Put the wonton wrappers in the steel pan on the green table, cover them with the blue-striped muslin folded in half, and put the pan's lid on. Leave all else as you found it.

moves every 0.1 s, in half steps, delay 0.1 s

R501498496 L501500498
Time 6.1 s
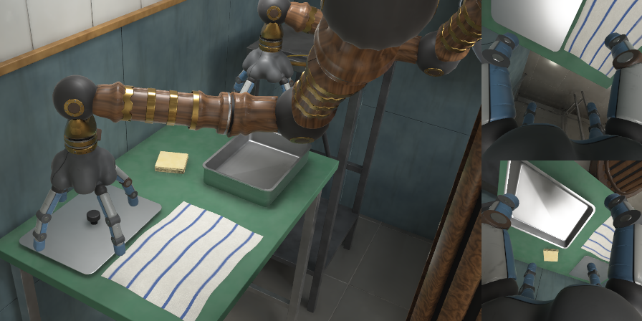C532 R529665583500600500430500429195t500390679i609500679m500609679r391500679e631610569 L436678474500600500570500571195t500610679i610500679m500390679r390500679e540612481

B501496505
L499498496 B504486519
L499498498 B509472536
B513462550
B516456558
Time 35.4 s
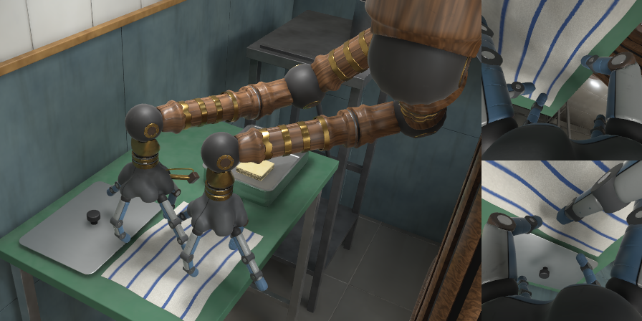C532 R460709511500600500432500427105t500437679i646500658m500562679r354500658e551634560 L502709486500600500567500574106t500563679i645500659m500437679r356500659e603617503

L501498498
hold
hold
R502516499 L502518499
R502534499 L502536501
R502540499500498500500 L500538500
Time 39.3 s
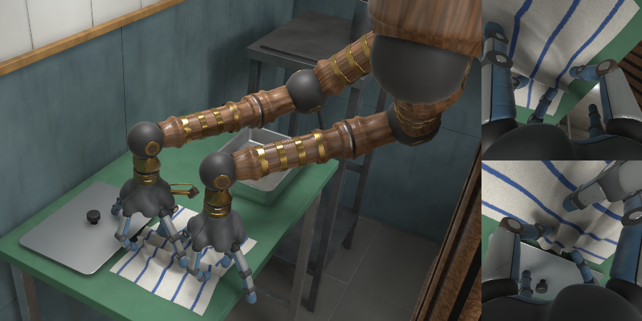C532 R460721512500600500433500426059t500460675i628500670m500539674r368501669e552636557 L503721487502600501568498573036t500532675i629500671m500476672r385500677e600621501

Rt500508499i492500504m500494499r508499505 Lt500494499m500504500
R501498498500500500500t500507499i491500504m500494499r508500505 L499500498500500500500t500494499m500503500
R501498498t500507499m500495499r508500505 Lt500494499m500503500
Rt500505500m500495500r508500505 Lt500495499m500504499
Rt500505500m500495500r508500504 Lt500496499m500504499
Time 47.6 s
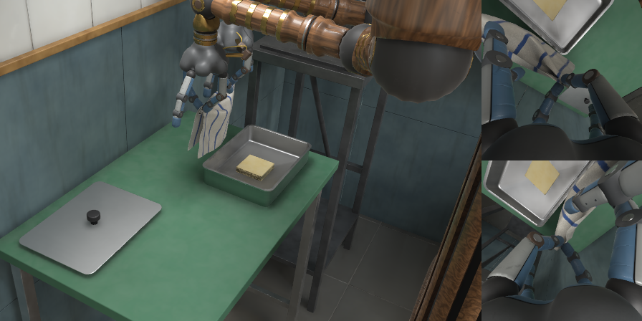C532 R506663630500600500418500557000t500493675i615500677m500511674r385500677e609607622 L487663585500600498582499443001t500512675i629500671m498491673r385500677e571593523

R521496536502518499500e511498503 L494494550504518501500
R514496521500512500500 L497496532504512499500
R509496510 L500496515
R502498501502502499500
L501498496
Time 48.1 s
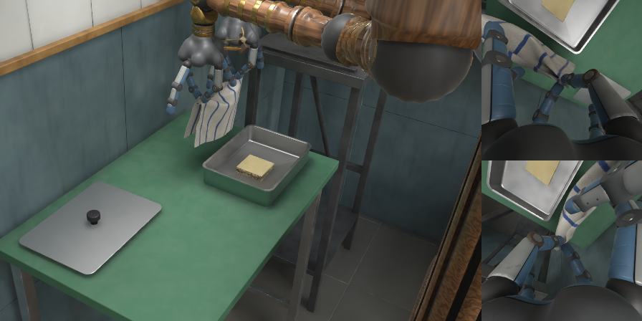C532 R509663637500600500424500565000t500492675i615500677m500511674r385500677e612607622 L486662594501600499576499435001t500512675i629500671m498491673r385500677e565590525

L501498496502500501500
R501496496
hold
hold
hold
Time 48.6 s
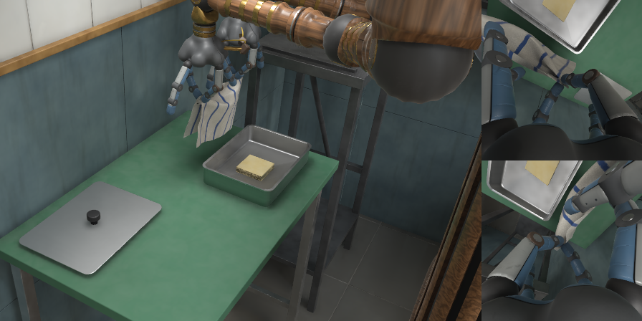C532 R509663637500600500424500565000t500492675i615500677m500511674r385500677e612607622 L486662594500600500576500435001t500512675i629500671m498491673r385500677e566590525

hold
R501496496 L501498496
hold
hold
hold
hold
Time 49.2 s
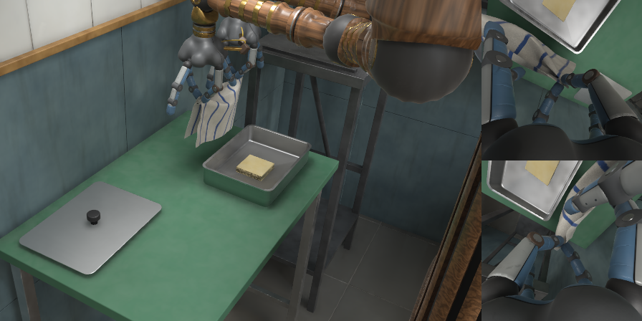C532 R509662636500600500424500565000t500492675i615500677m500511674r385500677e612607622 L486662593500600500576500435001t500512675i629500671m498491673r385500677e566590524

R501526496 L501526496
R503552495 L503554495
R512564490 L513566488
R524564483e522530483 L524562483e511528488
R538556474 L540556474
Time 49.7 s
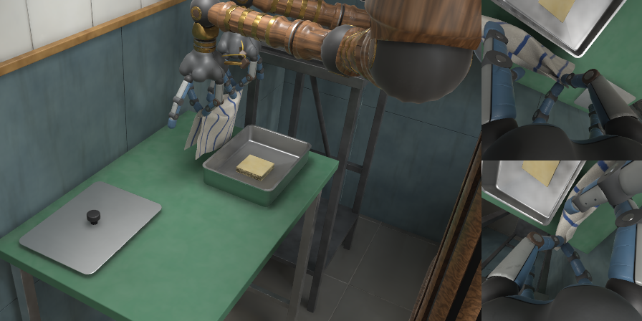C532 R512676635500600500424500565000t500492675i615500677m500511674r385500677e615614619 L488676592500600500576500435001t500512675i629500671m498491673r385500677e567597522

R552544470 L554544470
R557538467 L559540466
R556538465 L557538467
R554538465498498501500e552526477 L556538465e546526480
R555538467e552522479 L556538465e548524478
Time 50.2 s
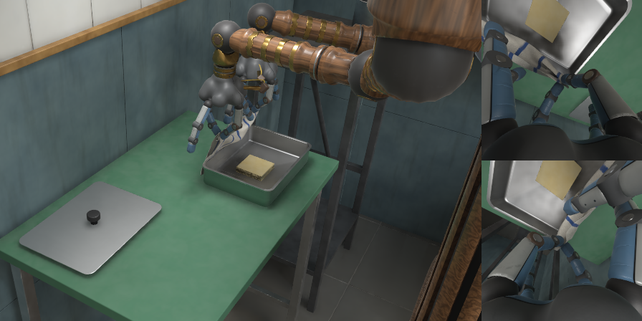C532 R525687627499600500424499565000t500492675i615500677m500511674r385500677e627622613 L502687585500600500576501435001t500512675i629500671m498491673r385500677e580605517

R557536467 L557536467e547526476
R559536466 L556538465e544528473
R557534467 L557536467e542524471
R556532465 L557534467e541522469
R555532467 L555532467e539522470
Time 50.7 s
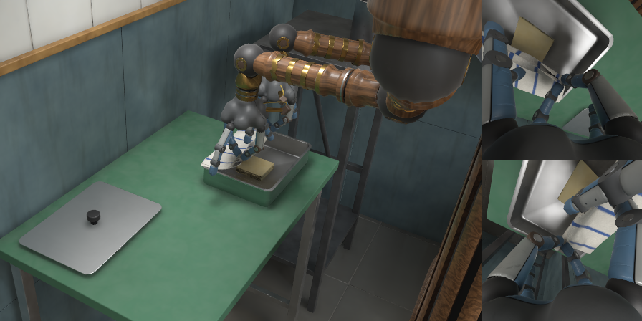C532 R542699618499600500424499565000t500492675i615500677m500511674r385500677e646630603 L519698575500600501576501435001t500512675i629500671m498491673r385500677e598614507

R551532468 L551532468e535520471
R546534472 L546534472
R539538478 L539538476
R521538488 L521540486
R503534495 L505536494
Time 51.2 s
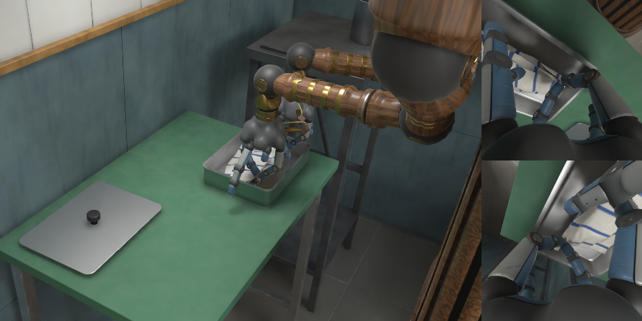C532 R553709612499600500424500565000t500492675i615500677m500511674r385500677e656633596 L530709569500600500576500435001t500512675i629500671m498491673r385500677e606620499

R498522499 L498522499
hold
hold
L503496495
hold
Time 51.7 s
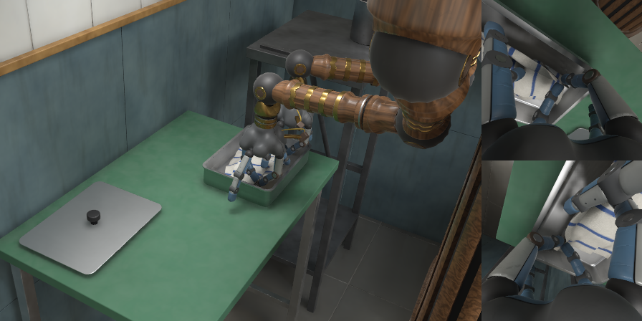C532 R553712612500600499424500565000t500492675i615500677m500511674r385500677e656634595 L530712569500600500576500435001t500512675i629500671m498491673r385500677e605621499

hold
hold
Rt500501498i506500498m500496497r494500497 Lt500498498i503500498m502503497r494500497
Rt500488502i515500492m500508502r484500491 Lt500509501i510500493m502490502r483500491
Rt500478504i522500487m500519505r477500487 L501498498t500519503m502479505r478500487
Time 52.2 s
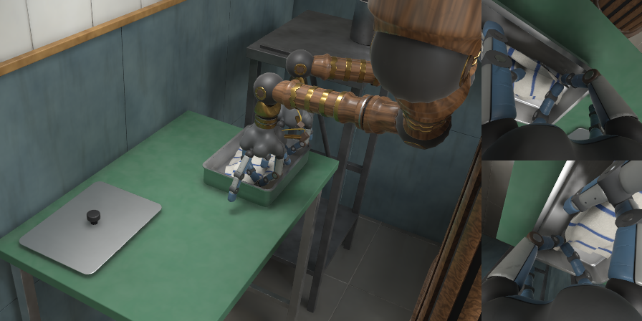C532 R553712612500600499424500565003t500489675i622500674m500512673r378500674e656634595 L530712569500600500576500435004t500513675i632500669m500490673r378500674e605621499

Rt500478504i516500490m500521506r481500488 Lt500519504i514500489m500478506r480500487
Ri514500490m500514503r486500489 Lm500485504r485500489
Ri510500492r491500493 Lr491500492
Lt500504501
Rt500497500 Lt500504501i503500497r498500498
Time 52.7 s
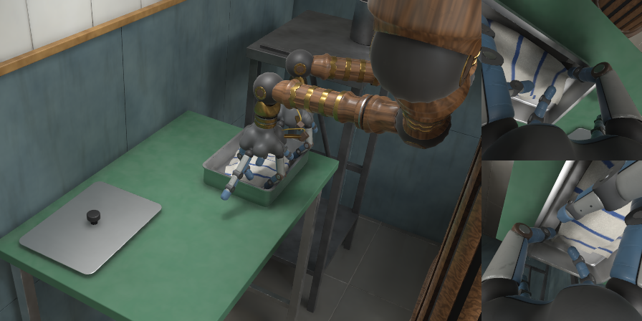C532 R553712612500600499424500565043t500469679i645500659m500532679r354500658e656634596 L530712569500600500576500435043t500530678i644500660m500468679r357500661e605621499

R503498495 Lr495500496
Li503500497r495500496
R501488496t500497501 L503486497t500504502r498500498
R501474498 L503468497i504500496
R501456498 L501446496t500501501r499500499e512478513
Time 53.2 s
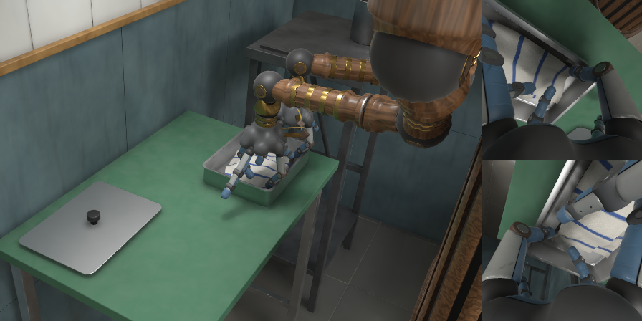C532 R553709612500600499424500565046t500467679i646500658m500532679r354500657e656634596 L530708569500600500576500435047t500534680i643500660m500468679r356500659e606620499

R501444498t500501500 L498432494t500498499r497500497e515472516
R499438498 L489428478e514478511
R499436498 L476432455i503500497
R501446498 L464454433
R501458496e499472525 L455480417i503500497
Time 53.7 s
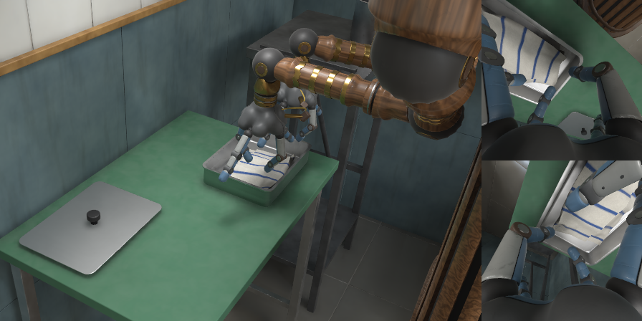C532 R553694612499600500424500565045t500468679i646500658m500532679r354500657e656630600 L525692561500600501576501435045t500533679i643500661m500468679r356500660e610617499

R499474496e500472527 L453494412
Re500486513 L457496417
L463498432i503500497
L472498448
L484498467
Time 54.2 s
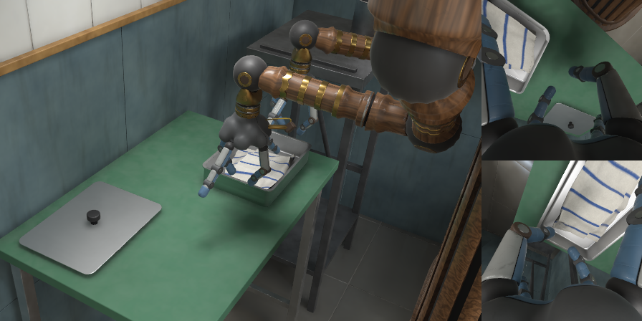C532 R553691612500600499424500565045t500468679i646500658m500532679r354500657e657627603 L514691541500600501576500435045t500533679i641500662m500468679r356500660e609623496

Li503500497
hold
Li503500497
Li505500496
Lt500507503i502500498m500492502r501500500
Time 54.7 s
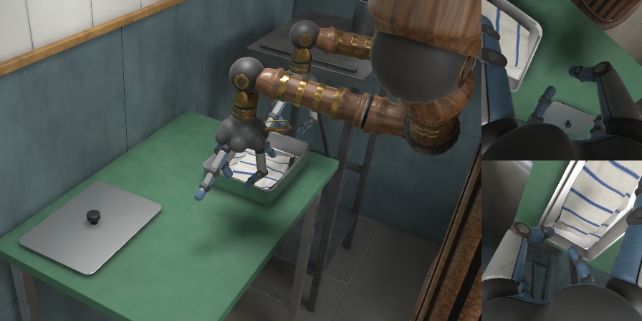C532 R553691612500600499424500565045t500468679i646500658m500532679r354500657e657627603 L514691540500600500576500435045t500533679i640500663m500468679r356500660e608623495

L501498496t500530507i492500506m500470507r511500508
Lt500554505i479500513m500443505r523500514
Lt500561498i476500513m500436497r522500512
Lt500543493i480500508m500453492r519500508
Lt500524494r511500504
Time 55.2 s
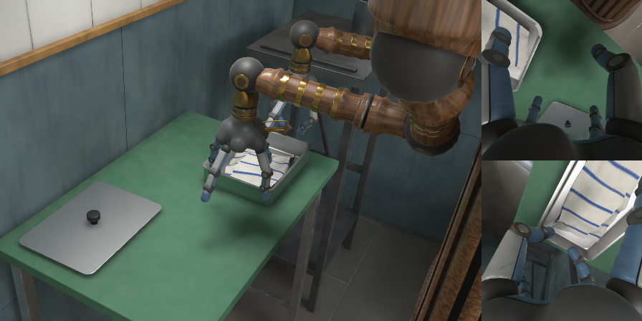C532 R553691612500600499424500565045t500468679i646500658m500532679r354500657e657627603 L514691540500600500576500435182t500601682i614500678m500400682r384500677e608623495

Lt500510497m500491497
hold
hold
R487496512500510500500 L473502493t500496500i497500500m500502500r502500500e478496517
R469494530500518500500 L442504488t500490500i492500500m500508500r508500500
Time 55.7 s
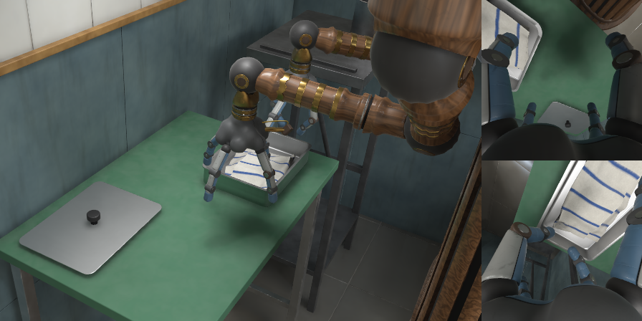C532 R552690613499600499426500567045t500468679i646500658m500532679r354500657e655627603 L512691539500600500576500435195t500610679i609500679m500391679r391500679e607623497

R454496543500526500500 L418506484t500488500i487500500m500512500r512500500
R446496549502530499500 L403506482t500490500i488500500m500512500r511500500
R443494554502532499500 L398508480t500493500i488500500m500511500r511500500
R443490556502534499500e436492523 L398506478t500495500i488500500m500511500r511500500e412500526
R443490556502534501500e436488523 L398506478t500495500i488500500m500512500r511500500e411494524
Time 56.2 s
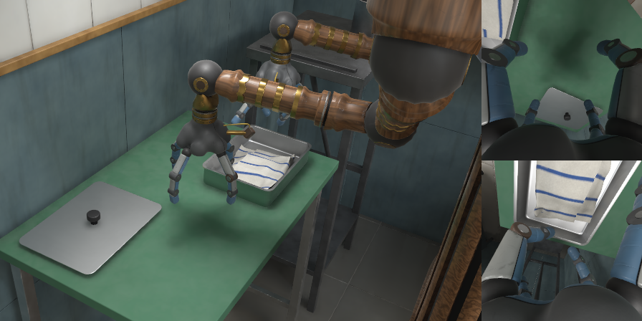C532 R539690626501600499445501583045t500468679i646500658m500532679r354500657e642628606 L488693535501600499576499435167t500595679i592500679m500408679r407500679e590624502

R443490556502534501500e435486521 L399504482t500494500i488500500m500512500r511500500e408494521
R443492556502534501500e433486520 L398506480t500492500i488500500m500512500r511500500e404494515
R442492557504534501500e432482518 L396506480t500491500i488500500m500512500r511500500e403492512
R445492556504532501500e434480517 L396510480t500491500i488500500m500512500r511500500e402490508
R450492550502530501500e438480516 L398512480t500491500i488500500m500512500r511500500e401488502
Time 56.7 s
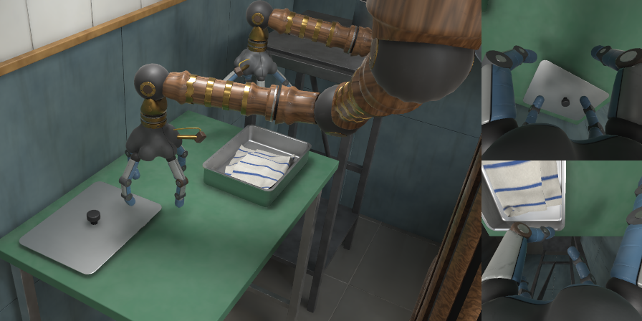C532 R522688642501600499475501597045t500468679i646500658m500532679r354500657e623624612 L459695530501600499576499435137t500583679i573500679m500427679r424500679e563623507

R460492541502526501500e449482511 L400516479t500491500i488500500m500512500r512500500e399488496
R471494529503518503500e462486507 L401520481t500491500i488500500m500512500r512500500e399486490
R487494514 L408524483t500490500i488500500m500512500r512500500e402486485
R499496502502502501500 L418524484t500488500i488500500m500512500r512500500e409486481
L438522487t500488500i488500500m500512500r513500500
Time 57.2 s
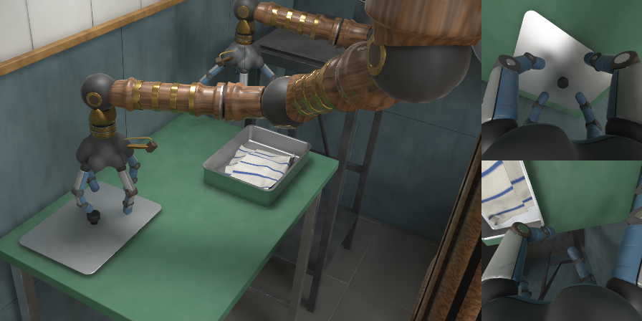C532 R514687651500600499492501600045t500468679i646500658m500532679r354500657e612620615 L430702525501600499576498435099t500565679i552500679m500447679r444500679e531618504

L458516491t500487500i488500500m500512500r513500500
L480508495t500487500i495500500m500506500r511500500
Lt500487500i496500500m500505500r506500500
Lt500494499r502500499
Lt500496499i492500498m500508498r508500498
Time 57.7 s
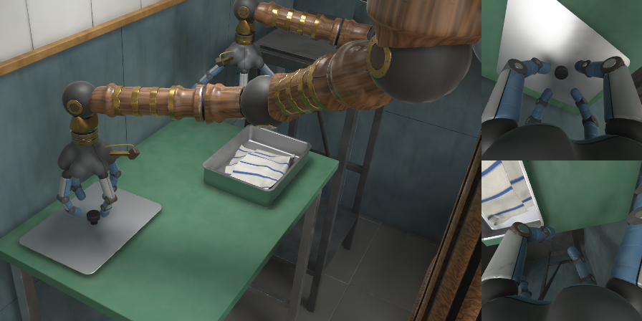C532 R514687651500600500492500600045t500468679i646500658m500532679r354500657e612620614 L424705524500600500576500435068t500546679i542500679m500458679r458500679e525618502

R501496496 Lt500497500i499500500m500501500r501500500
Lt500496500m500499500
L501512498t500498500i499500500m500501500r501500500
L501534498t500493497i489500496m500510496r511500496
L501546498t500498500i501500500m500499500r499500500
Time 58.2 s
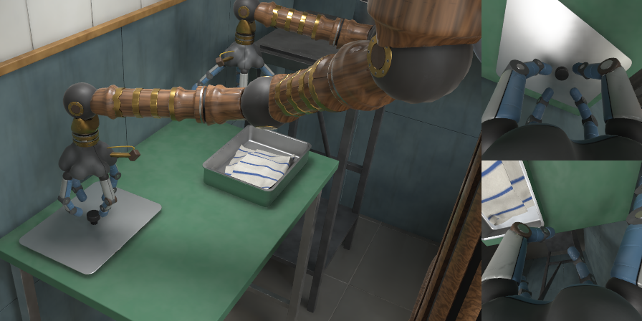C532 R514687651500600500492500600045t500468679i646500658m500532679r354500657e612620614 L424708524500600500576500435058t500541678i536500677m500464678r464500678e524619501

L501542496t500500501
L501526496
L501508498i503500501
L503500497
hold
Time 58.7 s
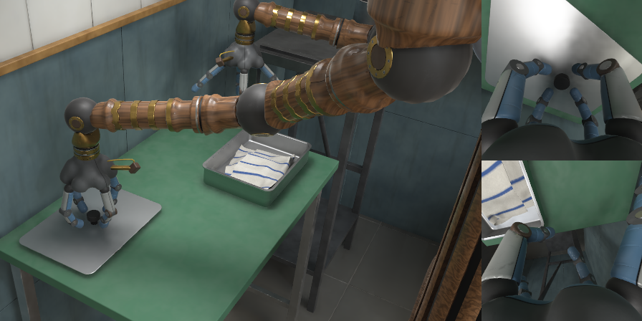C532 R514687651500600500492500600045t500468679i646500658m500532679r354500657e612620614 L424715524500600500576500435061t500541679i540500679m500460679r460500679e523621499

hold
Lt500495500i496500500m500504500r504500500
hold
Lt500495500i495500500m500504500r505500500
Lt500495500i495500500m500504500r505500500
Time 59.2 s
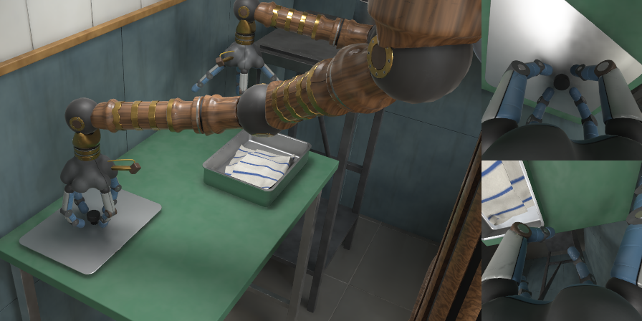C532 R514687651500600500492500600045t500468679i646500658m500532679r354500657e612620614 L424715524500600500576500435053t500536679i537500679m500463679r463500679e523621499

Lt500495500i495500500m500504500r505500500
Lt500495500i495500500m500504500r505500500
Lt500495500i495500500m500505500r505500500
Lt500495500i495500500m500505500r505500500
Lt500495500i495500500m500505500r505500500
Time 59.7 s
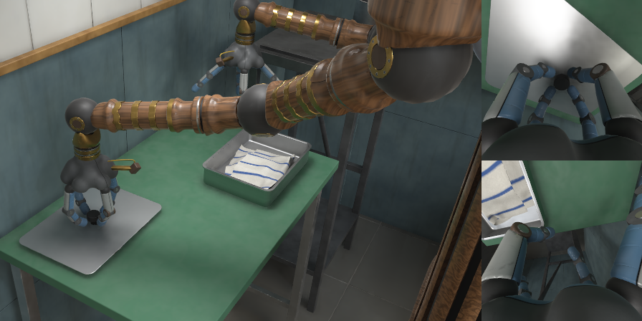C532 R514687651500600500492500600045t500468679i646500658m500532679r354500657e612620614 L424715524500600500576500435040t500528679i530500679m500469679r470500679e523621499

Lt500495500i495500500m500505500r505500500
Lt500495500i495500500m500505500r505500500
Lt500500499i495500500m500505500r505500500
Lt500498499i499500499m500501499r501500499
Lt500488494i484500492m500515492r516500492
Lt500477488i470500481m500529482r530500481
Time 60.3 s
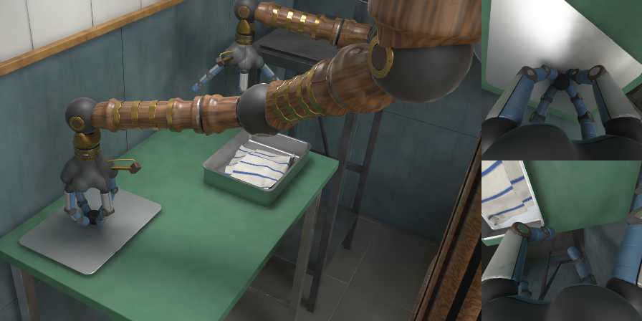C532 R514687651500600500492500600045t500468679i646500658m500532679r354500657e612620614 L424715524500600500576500435031t500525679i525500680m500474679r475500680e523621499

Lt500471482i461500472m500539473r540500472
hold
Li462501473r538500473
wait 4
L501494498
hold
hold
